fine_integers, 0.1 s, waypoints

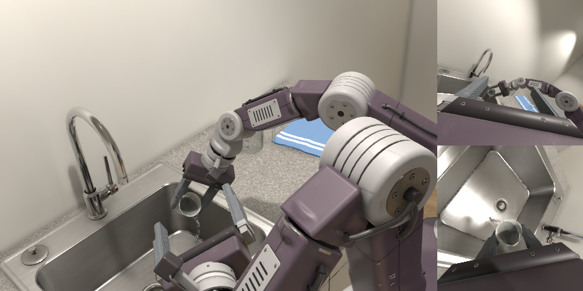R 631 49 85, 39 37 -84, 53 65 54, 54. L 337 245 367, 82 -57 -7, -50 -78 38, 110. Camera -126 586 874, 62 -54 -56, -71 -70 -10
63055,4948,8510,9652,26216,7286,5367,33680,24487,36749,19065,-1994,15681,11000

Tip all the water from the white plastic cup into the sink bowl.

63287,4985,8791,8166,26129,7647,5100,33608,24440,36745,19064,-2005,15695,11000
